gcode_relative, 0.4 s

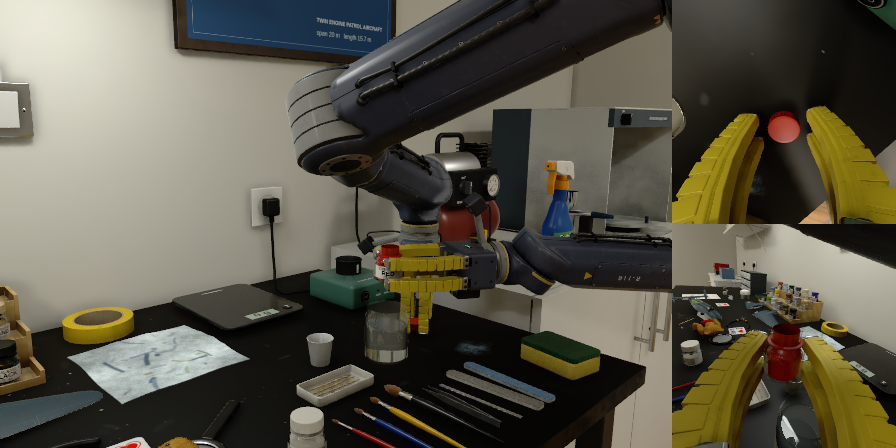R 476 349 898, 21 98 0, 98 -21 0, 34. L 592 215 759, 0 0 -100, 79 -62 0, 49. Camera -200 731 1104, 90 -41 -18, -41 -91 0

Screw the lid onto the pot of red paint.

T1 G91 G1 X0.0 Y0.0 Z0.0 A0.0 B0.0 C0.0 S0.1
T2 G91 G1 X0.0 Y0.0 Z0.0 A0.0 B0.0 C0.0 S0.0
